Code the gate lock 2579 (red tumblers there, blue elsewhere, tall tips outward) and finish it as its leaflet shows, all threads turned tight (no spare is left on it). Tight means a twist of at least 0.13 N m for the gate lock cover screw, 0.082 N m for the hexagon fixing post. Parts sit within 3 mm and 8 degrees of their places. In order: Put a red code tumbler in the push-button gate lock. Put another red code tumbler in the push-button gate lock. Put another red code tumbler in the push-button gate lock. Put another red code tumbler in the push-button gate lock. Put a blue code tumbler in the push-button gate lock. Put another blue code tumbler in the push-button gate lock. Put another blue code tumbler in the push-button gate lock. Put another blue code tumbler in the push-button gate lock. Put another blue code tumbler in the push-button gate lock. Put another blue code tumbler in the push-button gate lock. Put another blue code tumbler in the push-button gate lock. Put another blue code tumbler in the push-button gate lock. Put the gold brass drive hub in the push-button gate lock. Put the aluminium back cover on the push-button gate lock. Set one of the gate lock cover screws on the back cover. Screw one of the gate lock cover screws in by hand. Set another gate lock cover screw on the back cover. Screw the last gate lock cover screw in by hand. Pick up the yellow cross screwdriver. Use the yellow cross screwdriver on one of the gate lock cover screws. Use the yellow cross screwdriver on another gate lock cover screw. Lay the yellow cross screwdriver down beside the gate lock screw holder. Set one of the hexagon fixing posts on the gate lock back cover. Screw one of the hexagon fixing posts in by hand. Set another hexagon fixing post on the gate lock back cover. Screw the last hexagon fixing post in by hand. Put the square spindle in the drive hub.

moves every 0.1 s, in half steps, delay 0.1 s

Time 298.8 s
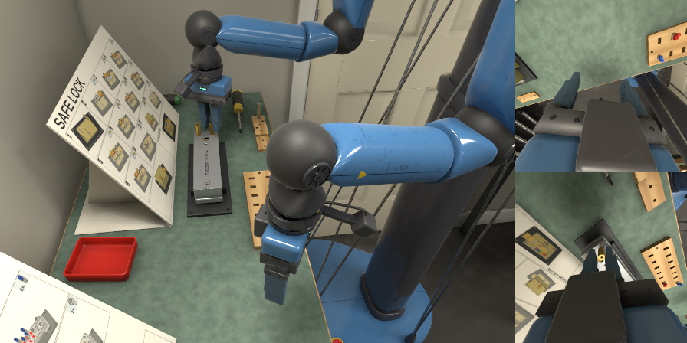C542 R474625428500600500599500489018e549575454 L513619324500600500537500593075e585574355

R500500500500400500500
R503500500500398500500
R503500500500398500500
R500500500500400500500
R500500500500400500500
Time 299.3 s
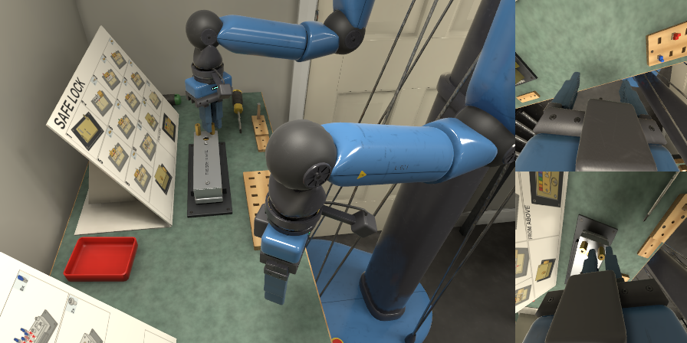C542 R474625428500600500564500577018e550575454 L513619324500600500537500593075e585574355

R500498500500398500500
R500498500500398500500
R500500500500398500500
R500500500500398500500
R500500500500400500500
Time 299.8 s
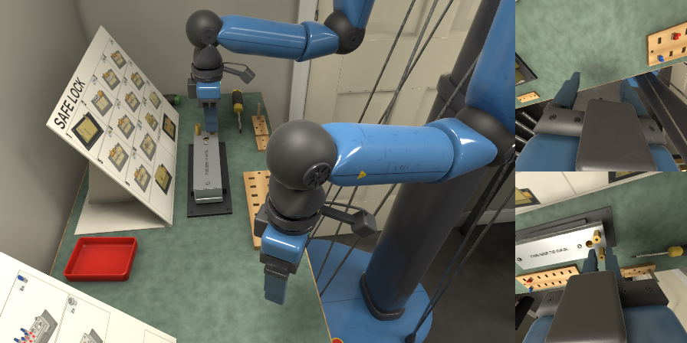C542 R474625428500600500471500596018e550575454 L513619324500600500537500593075e585574355

R500500500500400500500
R500500500500398500500
R500498500500398500500
R500498500501398501500
R500500500501398501500
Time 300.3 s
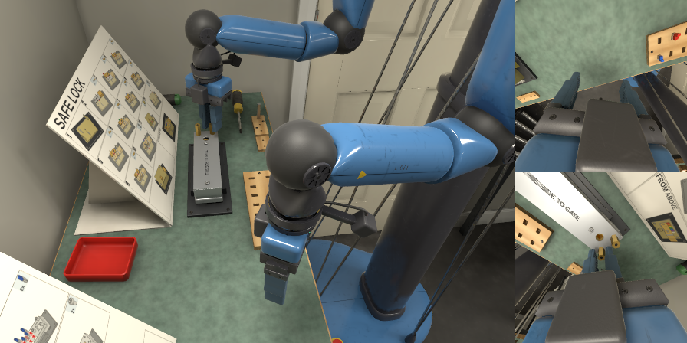C542 R474625428500600500404500529018e549575454 L513619324500600500537500593075e585574355

R500500500500400500500
R500500500500400500500
R500500500500398500500
R501500501500398500500
R500500500500404500500
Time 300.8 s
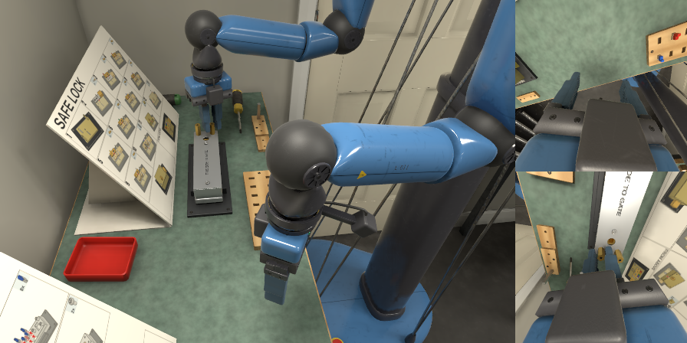C542 R474625428500600500423500437018e549575454 L513619324500600500537500593075e585574355

R500500500500428500500
R500500500500458500500
R500500500500482500500
R500500500500494500500
hold
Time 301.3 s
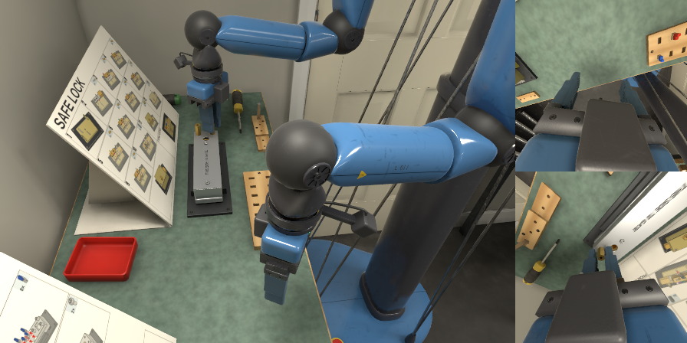C542 R474626428500600500452500412018e549575454 L513619324500600500537500593075e585574355

R500500500500500500482
hold
hold
hold
R500498500
hold
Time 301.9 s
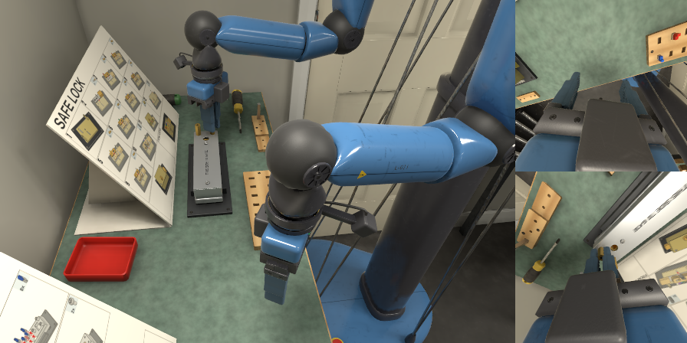C542 R474626428501600500452500412011e549575454 L513619324500600500537500593075e585574355

R500498500499508501500
R500498500499548501500
R500498500500588500500
R500498500500604500500
R500498500500606500500
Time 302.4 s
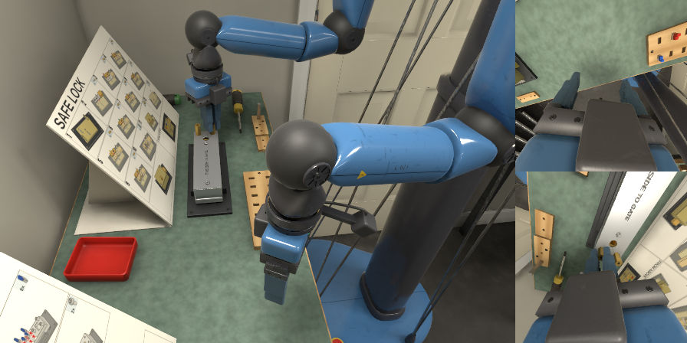C542 R474626428500600500412500452011e549575454 L513619324500600500537500593075e585574355

R500498500500608500500
R499498499500608500500
R499498499500606500500
R499498499500608500500
R499498499500608500500
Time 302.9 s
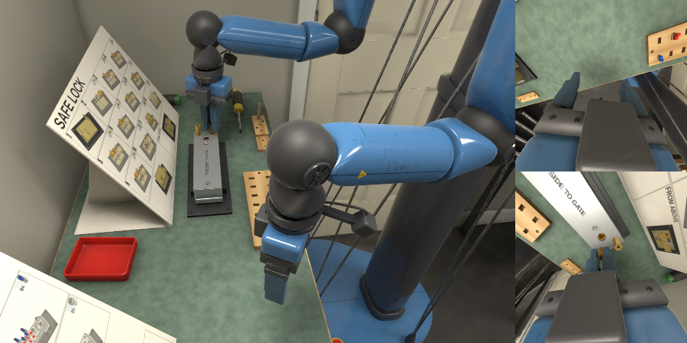C542 R474626428500600500414500551011e550575454 L513619324500600500537500593075e585574355

R499498499500608500500
R499498499500608500500
R499498499500608500500
R499498499500608500500
R499498499500606500500
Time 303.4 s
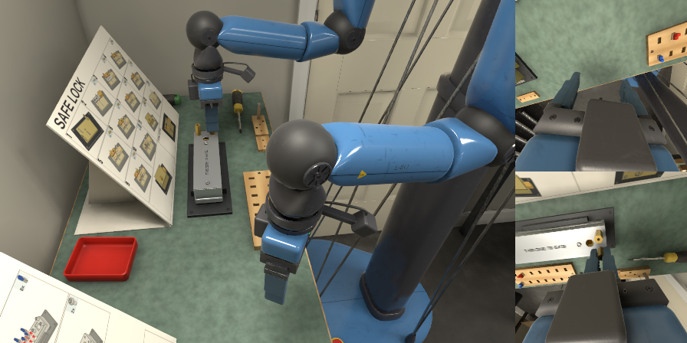C542 R474626428500600500501500600011e550575454 L513619324500600500537500593075e585574355

R499498499499608499500
R499498499499606499500
R500498500500594500500
R499498501500580500500
R499498501500576500500
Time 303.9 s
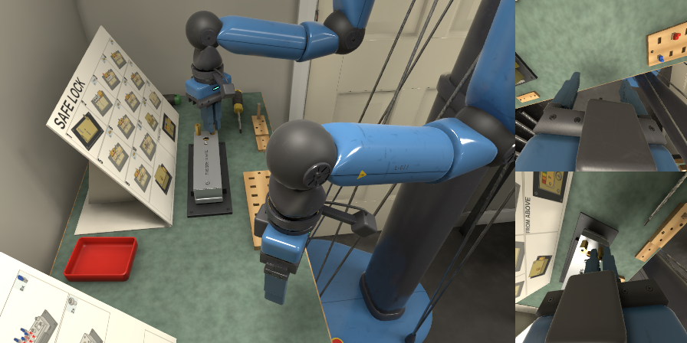C542 R474626428500600500581500559011e549575454 L513619324500600500537500593075e585574355

R500498500500576500500
R500498500500574500500
R500498500500570500500
R500498500500544500500
hold
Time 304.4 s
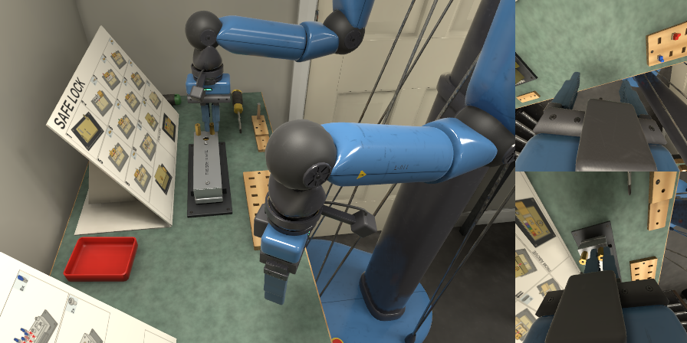C542 R474626428500600500600500501011e549575454 L513619324500600500537500593075e585574355

hold
R500498500500502500510
R500498500500502500507
hold
hold
hold
